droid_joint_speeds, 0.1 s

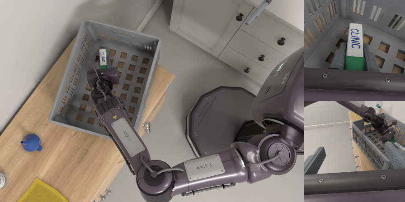R joints 36 68 -1 137 -53 34 -89, 360 -72 1187, 13 94 -32, 99 -12 3, 110. L joints 92 50 -120 79 -8 19 -96, 677 201 864, 52 -60 -60, -75 -66 0, 28. Torso joints 674. Camera 337 385 1876, 10 -15 -98, -84 -55 1

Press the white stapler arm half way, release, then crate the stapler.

[0.02, 0.00, -0.02, -0.01, 0.00, 0.00, 0.01, 0.00, -0.21, -0.08, 0.06, -0.15, 0.09, 0.00, -0.06, 1.00, -0.003]
